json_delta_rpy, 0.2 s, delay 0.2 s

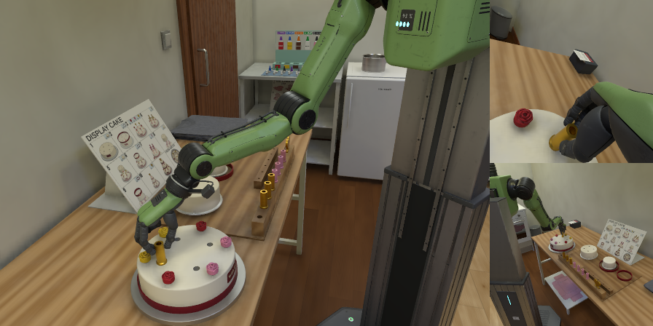R 629 -249 131, 4 -2 -100, 98 -19 4, 20, tips 15 29 124, 24 64 125, 5 62 125, -10 43 56. Base. Camera 856 431 676, -52 -73 -44, -81 59 -3

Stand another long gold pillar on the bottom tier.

{"arm": {"position": {"x": -0.1, "y": 0.0, "z": 7.4}, "grip": 0.38, "middle": {"middle_x": 1.0, "middle_y": 0.2, "middle_z": 0.1}, "ring": {"ring_x": 0.0, "ring_y": -0.1, "ring_z": 3.8}}}
